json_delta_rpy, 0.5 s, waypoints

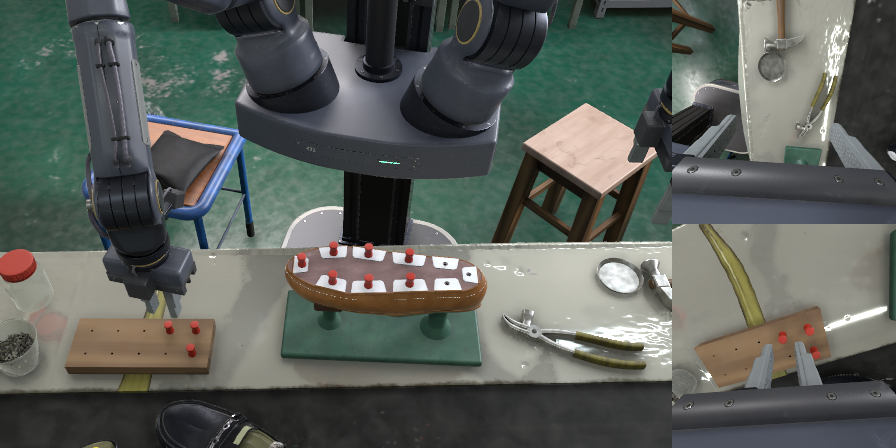R 518 -214 87, -1 0 -100, 0 100 0, 25. L 277 432 255, 0 0 -100, 98 19 0, 110. Base. Camera 1009 159 886, -66 -15 -74, -23 97 0

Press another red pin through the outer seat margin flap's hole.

{"right": {"position": {"x": 1.0, "y": -2.0, "z": -22.4}, "rotation": {"roll": -0.1, "pitch": -0.3, "yaw": 0.1}}, "left": {"position": {"x": -0.1, "y": 0.1, "z": -0.1}, "rotation": {"roll": 0.1, "pitch": 0.0, "yaw": 0.0}}, "base": {"forward": -0.1, "left": -0.1, "turn_left": 0.0}}
